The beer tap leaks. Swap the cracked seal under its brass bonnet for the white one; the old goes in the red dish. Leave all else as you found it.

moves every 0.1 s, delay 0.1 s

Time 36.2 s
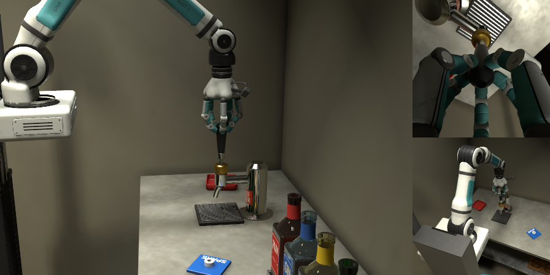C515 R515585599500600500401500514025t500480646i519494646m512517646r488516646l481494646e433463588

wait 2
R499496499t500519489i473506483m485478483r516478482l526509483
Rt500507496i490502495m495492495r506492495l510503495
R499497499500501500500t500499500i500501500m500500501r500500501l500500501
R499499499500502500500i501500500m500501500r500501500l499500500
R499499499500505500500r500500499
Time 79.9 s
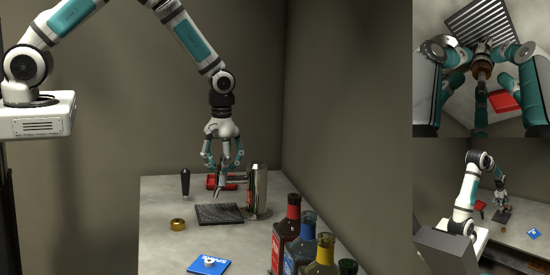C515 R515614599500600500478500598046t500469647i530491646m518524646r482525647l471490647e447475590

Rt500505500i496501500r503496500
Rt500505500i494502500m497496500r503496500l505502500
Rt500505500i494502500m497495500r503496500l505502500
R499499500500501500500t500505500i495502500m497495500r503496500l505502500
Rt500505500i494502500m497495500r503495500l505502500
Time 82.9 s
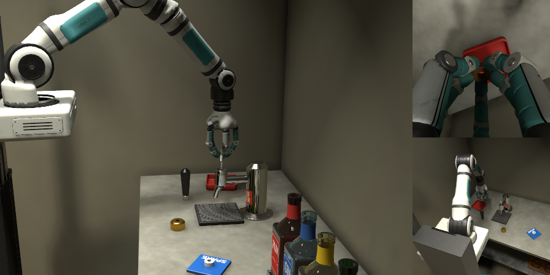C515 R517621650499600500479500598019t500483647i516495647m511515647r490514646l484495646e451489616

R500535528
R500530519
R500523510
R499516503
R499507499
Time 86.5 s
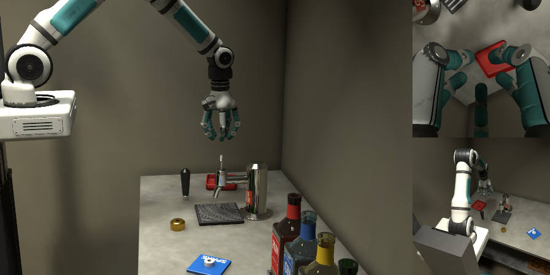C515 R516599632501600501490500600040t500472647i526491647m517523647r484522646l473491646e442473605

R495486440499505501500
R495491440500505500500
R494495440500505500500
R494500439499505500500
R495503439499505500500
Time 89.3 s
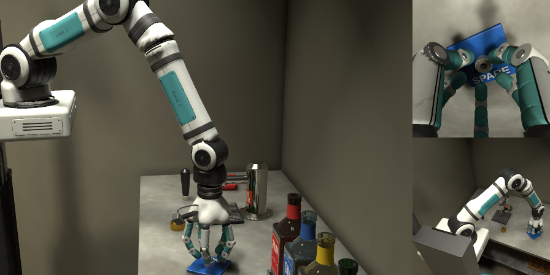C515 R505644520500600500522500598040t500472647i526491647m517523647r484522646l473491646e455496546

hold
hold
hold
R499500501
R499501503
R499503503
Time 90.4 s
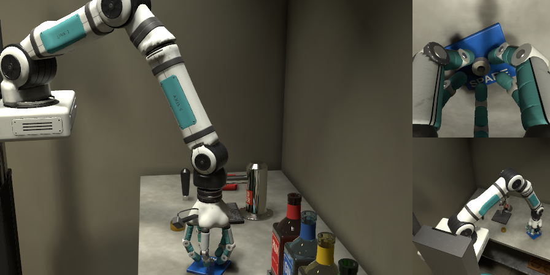C515 R505647521500600500522500598040t500472647i526491647m517523647r484522646l473491646e456498546

R499505501
R499505501
R499504501
R499504500
R499499500
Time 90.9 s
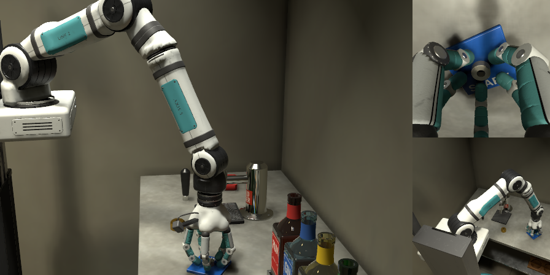C515 R505649521500600500522500598040t500472647i526491646m517523646r484522646l473491646e457500546

hold
hold
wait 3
R498499500t500503500i497501500m498498500r502498500l502501500
R498499499500501500500t500505500i496502500m497496500r503497500l504501500
Rt500505500i495502500r503496500
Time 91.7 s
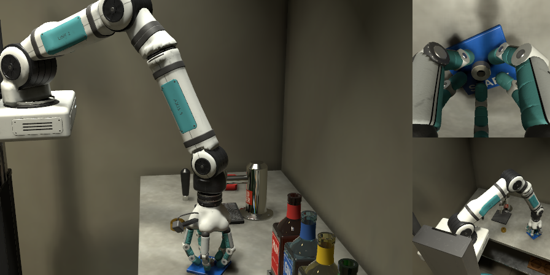C515 R505649521500600500522500598039t500473647i526491647m516523647r484522646l474491646e456500546

R499499500t500505500i495502500m497496500r503496500l504501500
Rt500505500i495501500m497496500r502496500l504502500
Rt500505500i495502500m497496500r503496500l504502500
Rt500505500i495502500m497495500r503496500l505502500
Rt500505500i495502500m497495500r503496500l505501500
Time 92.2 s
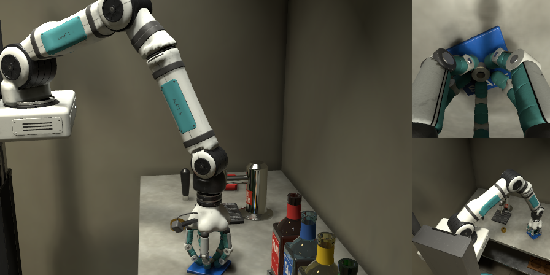C515 R505649521500600500523500597024t500481647i519494647m512517647r488517647l479494647e456500545

Rt500500499i497501500m497495500r500500499l505501500
Rt500503498i495501497m497496497r503496497l504501498
R499500500500501499500t500508496i490503494m494491494r507491495l509503495
Rt500512494i485505491m491487491r510487492l514505491
Rt500512494i485505491m490487491r510486491l515505491
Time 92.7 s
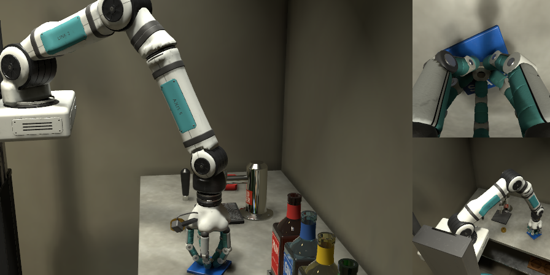C515 R505649521500600500523500597020t500483647i516495647m511515647r489515647l482494647e456500545

R499498501l514505492
R499490502i485504491l513505492
R500481505
R501473516
R502468528
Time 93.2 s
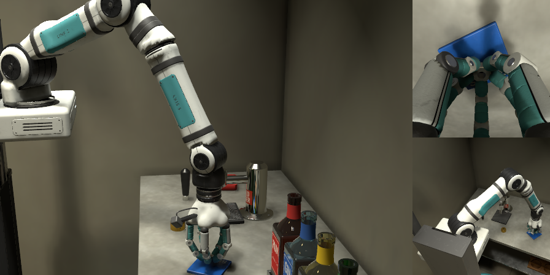C515 R505645522501600500524500597019t500484646i516495646m511514647r490515647l483494646e455496546

R504465537
R505464543
R505464547
R505464548500499501500
R505465548
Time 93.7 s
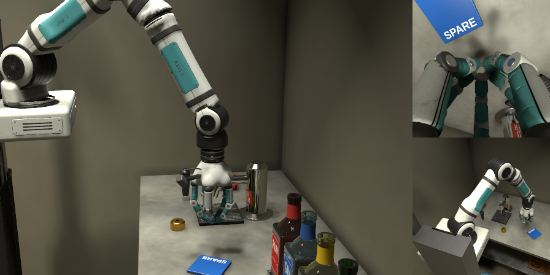C515 R508626542501600499524500597019t500484646i516495646m511514647r490515647l483494646e450481561

R505467548
R504468548
R505469549501499500500i485503492l513506493
R506471550
R505473550
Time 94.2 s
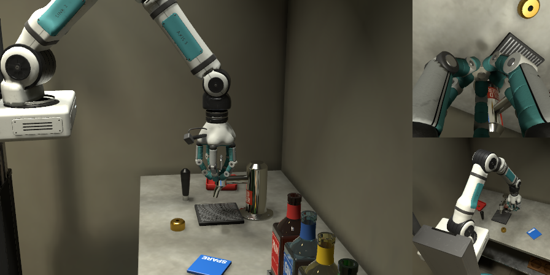C515 R511608570500600499522501597019t500484646i516495646m511514647r490515647l483494646e443470576

R505476548
R505481544
R504491536
R503499528
R501507516
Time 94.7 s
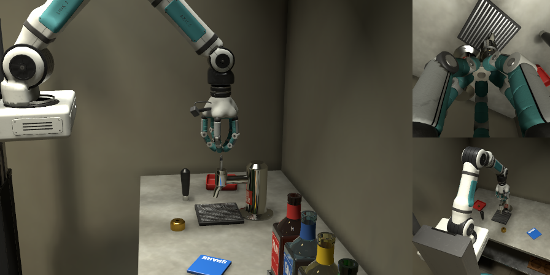C515 R515598595500600499522501598019t500484646i516495646m511514647r490515647l483495646e439467587

R499510505
R499507500
Rm489488491l513507492
hold
hold
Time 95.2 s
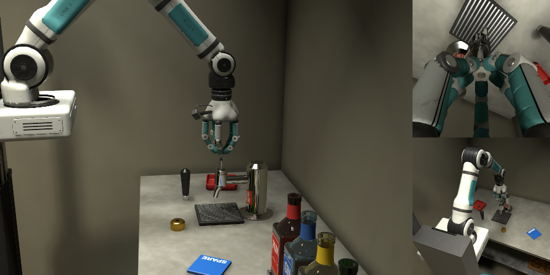C515 R515601599500600500522500598019t500484646i516495646m511514647r490515647l483495646e441469589

hold
hold
R499500498
hold
R499499498
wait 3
R500500499
R500501499
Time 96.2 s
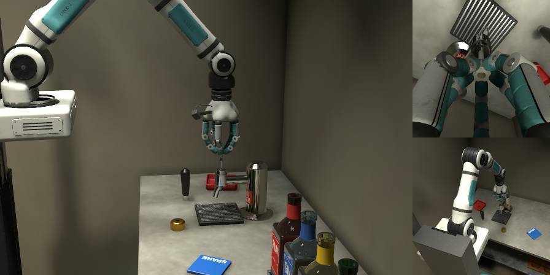C515 R515601599500600500522500598019t500484646i516495646m511514647r490515647l483495646e441469589

R499502499
R499504499
R499505499
R499504499
R499504499
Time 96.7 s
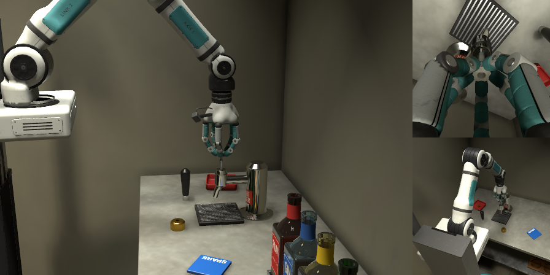C515 R515603599500600500522500598019t500484646i516495646m511514647r490515647l483495646e442470589

R499505499
R499505499
R499504499
R499504499
R499504499
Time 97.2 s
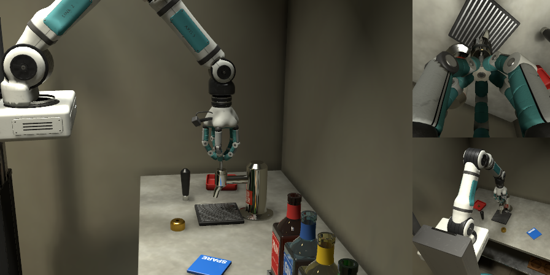C515 R515606599500600500522500598019t500484646i516495646m511514647r490515647l483495646e444471589

R499504499
R499504499
R499504499t500510495m488488491r508486491l514507491
R500504499
R500504499
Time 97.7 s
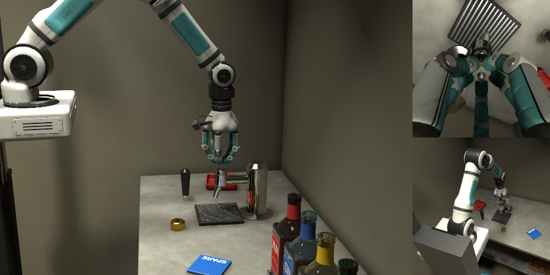C515 R515609599500600500522500598019t500484646i516495646m511515647r489515647l483495646e445472590

R499504499
R499505499
R499505500
R500504500
R499504499
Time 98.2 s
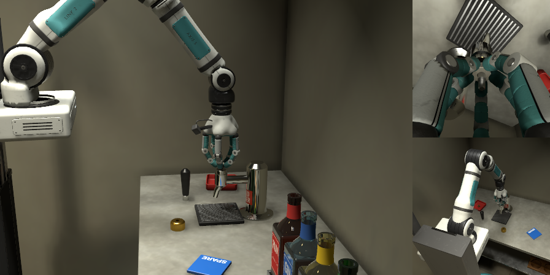C515 R515612599500600500522500598019t500484646i516495646m510515647r489515646l483495646e447474590

R499504499
R500505499
R500504499
R499499499
hold
